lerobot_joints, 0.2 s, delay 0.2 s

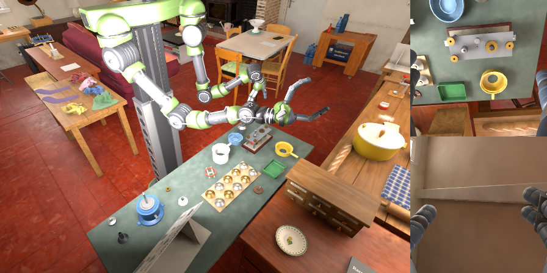R joints -19 42 74 -9 -18 -22, 837 82 1497, 56 50 66, -81 16 57, 96, tips 0 -57 145, 12 56 146, -12 56 146. L joints 33 2 125 -28 -97 -144, 386 480 1109, 0 0 -100, 17 99 0, 126, tips 0 75 145, 12 -74 147, -12 -74 147. Torso joints 785. Base. Camera 1036 -610 1875, -55 51 -66, 70 71 -3
{"right_j1.pos": -19.4, "right_j2.pos": 42.4, "right_j3.pos": 73.8, "right_j4.pos": -8.8, "right_j5.pos": -18.4, "right_j6.pos": -21.7, "right_grip.pos": 76, "right_thumb_x.pos": 0.0, "right_thumb_y.pos": -57.0, "right_thumb_z.pos": 145.4, "right_index_x.pos": 11.5, "right_index_y.pos": 55.9, "right_index_z.pos": 146.5, "right_middle_x.pos": -11.5, "right_middle_y.pos": 55.9, "right_middle_z.pos": 146.5, "left_j1.pos": 33.0, "left_j2.pos": 2.3, "left_j3.pos": 125.5, "left_j4.pos": -28.5, "left_j5.pos": -97.3, "left_j6.pos": -144.1, "left_grip.pos": 100, "left_thumb_x.pos": 0.0, "left_thumb_y.pos": 75.2, "left_thumb_z.pos": 145.4, "left_index_x.pos": 11.5, "left_index_y.pos": -74.1, "left_index_z.pos": 146.5, "left_middle_x.pos": -11.5, "left_middle_y.pos": -74.1, "left_middle_z.pos": 146.5, "t1.pos": 784.9, "forward.pos": 0.0, "left.pos": 0.0, "turn_left.pos": 0.0}

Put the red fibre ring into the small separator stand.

{"right_j1.pos": -21.2, "right_j2.pos": 40.2, "right_j3.pos": 73.1, "right_j4.pos": -10.6, "right_j5.pos": -25.3, "right_j6.pos": -21.7, "right_grip.pos": 76, "right_thumb_x.pos": 0.0, "right_thumb_y.pos": -57.6, "right_thumb_z.pos": 145.4, "right_index_x.pos": 11.5, "right_index_y.pos": 55.6, "right_index_z.pos": 146.5, "right_middle_x.pos": -11.5, "right_middle_y.pos": 55.6, "right_middle_z.pos": 146.5, "left_j1.pos": 33.0, "left_j2.pos": 2.3, "left_j3.pos": 125.5, "left_j4.pos": -28.5, "left_j5.pos": -97.3, "left_j6.pos": -144.0, "left_grip.pos": 100, "left_thumb_x.pos": 0.0, "left_thumb_y.pos": 75.2, "left_thumb_z.pos": 145.4, "left_index_x.pos": 11.5, "left_index_y.pos": -74.1, "left_index_z.pos": 146.5, "left_middle_x.pos": -11.5, "left_middle_y.pos": -74.1, "left_middle_z.pos": 146.5, "t1.pos": 784.9, "forward.pos": -0.1, "left.pos": 0.1, "turn_left.pos": 0.0}
